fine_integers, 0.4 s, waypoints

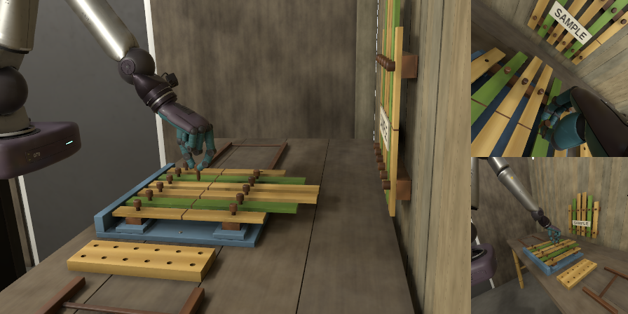R 525 5 116, 0 -1 -100, 100 -7 0, 7, tips 15 35 124, 24 57 125, 5 57 125, -10 43 56, -22 42 51. Base. Camera 837 -834 362, -25 93 -26, 97 25 -5
52463,496,11571,22971,21372,-68,721,1524,3521,12378,2373,5742,12459,544,5742,12529,-1005,4261,5560,-2193,4209,5087,0,0,0

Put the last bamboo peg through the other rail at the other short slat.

60717,16382,11589,19002,24944,21,0,1522,4593,12089,2325,5370,12332,601,5056,12250,-975,4230,5577,-2124,4127,5153,0,1,0
